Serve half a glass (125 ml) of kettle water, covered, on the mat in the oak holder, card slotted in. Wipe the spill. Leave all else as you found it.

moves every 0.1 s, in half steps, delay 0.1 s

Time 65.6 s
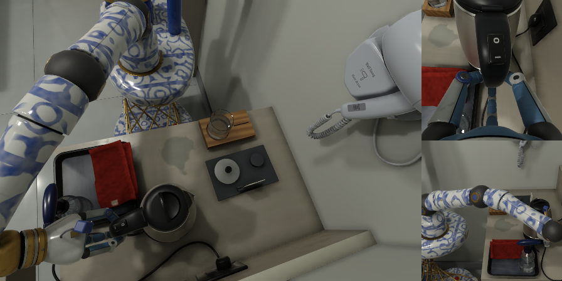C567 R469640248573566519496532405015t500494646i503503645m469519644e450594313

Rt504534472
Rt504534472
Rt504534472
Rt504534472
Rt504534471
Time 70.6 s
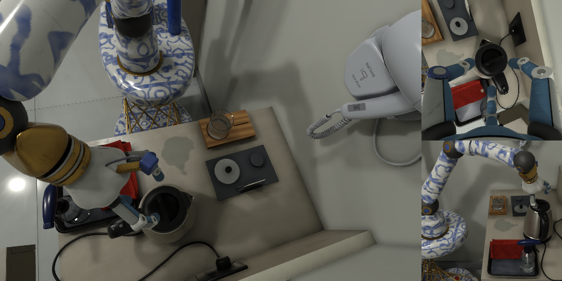C567 R487606263548586484454509412068t500458647i536521647m463521647e474552349

R589498570486504512500
R593500572486506512500
R593498572486506512500
R591502570486506512500
R586522567486506512500
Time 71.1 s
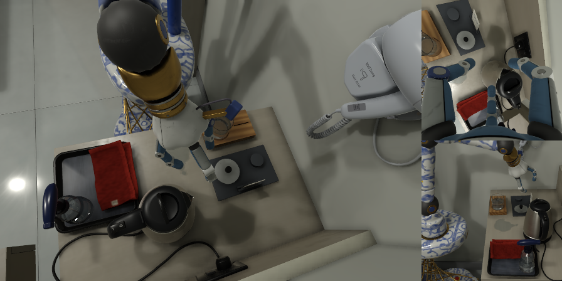C567 R511606281537588470450492414068t500458647i536521647m463521647e470541377

R579546562486504512500
R561572546489504510500
R545592536493502505500
R534602529496502503500
R532606524497502505500
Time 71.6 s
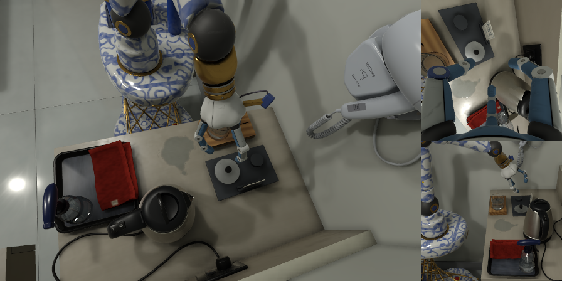C567 R528623293528587460448478417068t500458647i536521647m463521647e468540383

R530608512497502505500
R524604501496502503500
R517582492
R508554487
R503528490
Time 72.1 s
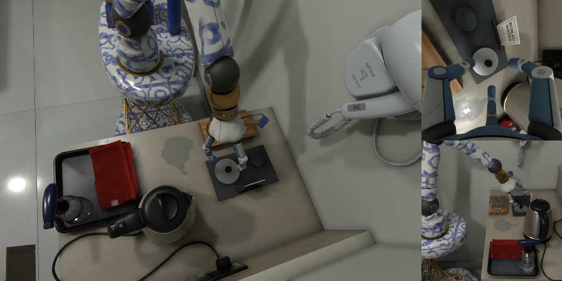C567 R534648294525587457447475419068t500458647i536521647m463521647e484544377

R499510496
hold
hold
hold
hold
